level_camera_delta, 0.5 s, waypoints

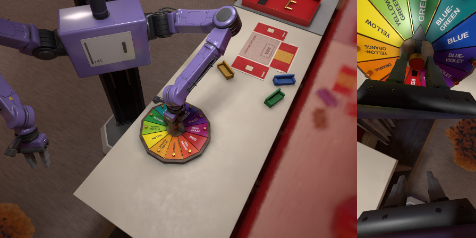R -513 875 368, 2 92 -39, -100 0 -5, 41. L -12 956 592, 0 100 0, 59 0 80, 38. Base. Camera 1029, 0 84 54, 100 0 0

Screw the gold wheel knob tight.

R499501501 L500500500500356499500 B500500500
